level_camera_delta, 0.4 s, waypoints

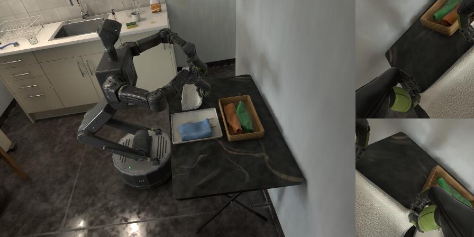R 13 958 1258, -22 98 0, 97 22 10, 2, tips 17 40 123, 24 57 125, 7 57 124, -10 43 56, -22 42 51. L 14 957 1468, -22 98 0, -97 -22 13, 0, tips 16 -41 123, 24 -56 125, 6 -55 124, -10 -43 56, -22 -42 51. Base. Camera 1029, -10 66 74, 99 15 0

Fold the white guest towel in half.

R522529500500500510498t500511496i499493497m500495498r500500500l500500500 L522529500500500511500t500488496i498507497m499505498r500500500l500500500 B500500500
